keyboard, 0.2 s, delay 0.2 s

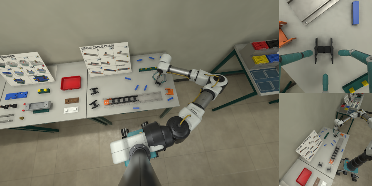R 187 1042 546, 0 100 0, -54 0 84, 74, tips 0 -44 199, 38 22 200, -37 21 199. Base. Camera 1095, 0 93 36, 100 0 0

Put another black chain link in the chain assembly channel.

> d3 f3 s3 x1
